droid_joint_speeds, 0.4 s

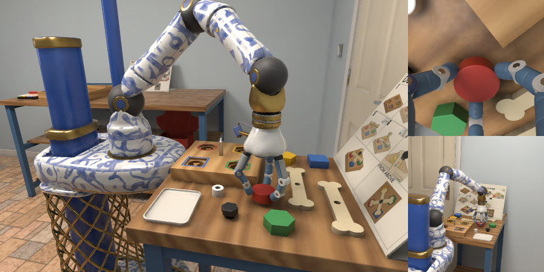R joints -13 40 -49 98 35 58 -68, 503 -182 34, 0 -1 -100, 95 32 0, 47, tips 0 -31 147, 27 16 147, -28 16 146. Torso joints 509. Base. Camera 524 -727 336, -26 91 -31, 96 27 -2

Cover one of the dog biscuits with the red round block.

[-0.28, -0.38, -0.25, -0.03, -0.31, 0.32, 0.18, 0.78, 0.000, 0.000, 0.000, 0.000, 0.000, 0.000, 0.000, 0.000, 0.000, 0.003, 0.000, 0.000, 0.000]
